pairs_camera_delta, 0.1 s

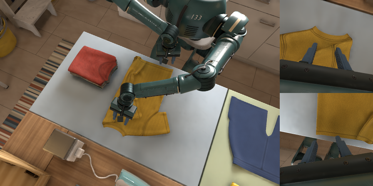R 138 -163 1018, 5 40 92, -100 1 6, 50. L -94 129 952, -22 64 74, -90 -42 10, 49. Base. Camera 978, 2 -37 -93

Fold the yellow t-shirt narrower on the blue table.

R: position x=+15 y=+6 z=+3 rotation rx=+0.9 ry=+0.7 rz=+7.3 grip=-3 | L: position x=+0 y=+4 z=+9 rotation rx=-0.2 ry=+0.0 rz=-0.1 | base forward=+0 left=+0 turn_left=+0.0
